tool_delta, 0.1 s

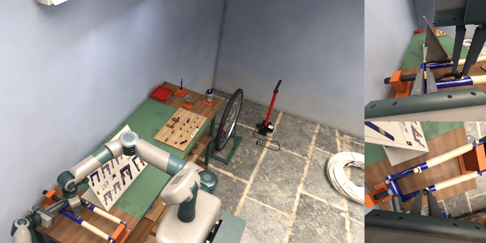R -451 1439 905, 0 100 0, 56 0 -83, 16. L -538 1445 961, 41 42 81, 89 0 -45, 8. Base. Camera 1568, 4 66 75, 100 -6 0

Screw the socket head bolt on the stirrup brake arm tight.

R500500500500499500484 L500500500500500500492 B500500500
